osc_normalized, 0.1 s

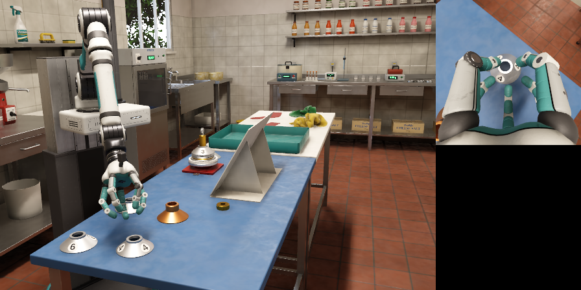R 664 -275 103, 63 -29 -72, -78 -29 -56, 54, tips 0 -35 146, 34 -11 146, 21 29 146, -21 28 147, -34 -11 147. Base. Camera 1572 -865 543, -66 71 -24, 73 68 -2

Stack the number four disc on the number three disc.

[0.039, -0.003, -0.013, 0.036, 0.059, 0.014, 0.32, 0.000, 0.000, 0.000, 0.000, 0.000, 0.000, 0.000, 0.000, 0.000, 0.000, 0.000, 0.000, 0.000, 0.000, 0.000, 0.000, 0.000, 0.000]
